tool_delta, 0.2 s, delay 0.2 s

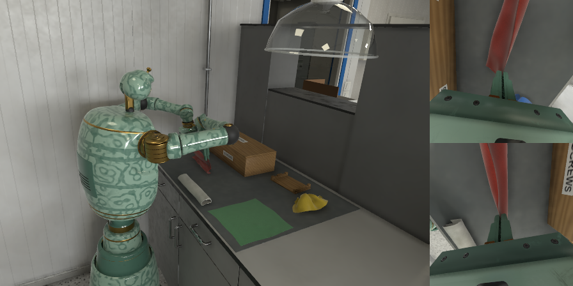R -14 646 1524, 13 99 6, 86 -14 48, 2. L -114 645 1716, 14 99 7, -86 15 -49, 2. Base. Camera 1644, 2 34 94, 100 -5 0

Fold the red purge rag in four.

R499470522490501500499 L501532523510501500498 B500500500
